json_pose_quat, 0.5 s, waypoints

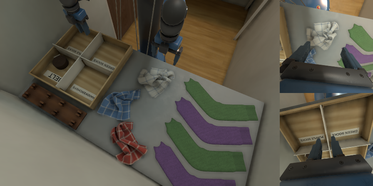R 297 -172 182, 0 0 -100, -3 100 0, 30. L 268 282 206, 0 0 -100, 0 100 0, 94. Base. Camera 647 395 731, -31 -22 -93, -49 87 -4
{"right": {"position": [0.297, -0.172, 0.182], "rotation": [0.002, -0.013, 1.000, 0.000], "gripper": 0.030}, "left": {"position": [0.268, 0.282, 0.206], "rotation": [0.000, 0.000, 1.000, 0.001], "gripper": 0.094}, "base": [0.000, 0.000, 0.000]}

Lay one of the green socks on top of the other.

{"right": {"position": [0.297, -0.170, 0.182], "rotation": [0.002, -0.013, 1.000, -0.002]}, "left": {"position": [0.268, 0.283, 0.206], "rotation": [0.000, 0.000, 1.000, 0.000]}, "base": [-0.002, 0.057, 0.000]}
